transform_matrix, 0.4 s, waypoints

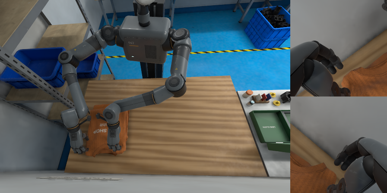R 711 -249 146, 4 1 -100, 96 28 4, 42, tips 16 17 124, 26 76 125, 6 76 125, -15 76 121. L 661 -74 151, 5 1 -100, -98 -19 -5, 41, tips 17 -18 123, 26 -76 125, 6 -76 125, -15 -76 121. Base. Camera 746 192 957, -45 -17 -87, -21 97 -8
right matrix: -0.280 0.959 0.044 0.711 0.960 0.280 0.011 -0.249 -0.002 0.045 -0.999 0.146; gripper: 0.042; thumb: 0.016 0.017 0.124; index: 0.026 0.076 0.125; middle: 0.006 0.076 0.125; ring: -0.015 0.076 0.121
left matrix: 0.187 -0.981 0.052 0.661 -0.982 -0.187 0.009 -0.074 0.001 -0.053 -0.999 0.151; gripper: 0.041; thumb: 0.017 -0.018 0.123; index: 0.026 -0.076 0.125; middle: 0.006 -0.076 0.125; ring: -0.015 -0.076 0.121
base: 0.000 0.000 0.000

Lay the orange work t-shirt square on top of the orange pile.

right matrix: -0.304 0.953 -0.003 0.627 0.953 0.304 0.002 -0.282 0.003 -0.002 -1.000 0.196; gripper: 0.044; thumb: 0.016 0.016 0.124; index: 0.026 0.077 0.125; middle: 0.006 0.078 0.125; ring: -0.015 0.077 0.121
left matrix: 0.115 -0.993 0.017 0.576 -0.993 -0.115 0.000 -0.087 0.002 -0.016 -1.000 0.199; gripper: 0.043; thumb: 0.017 -0.017 0.123; index: 0.026 -0.077 0.125; middle: 0.006 -0.077 0.125; ring: -0.015 -0.077 0.121
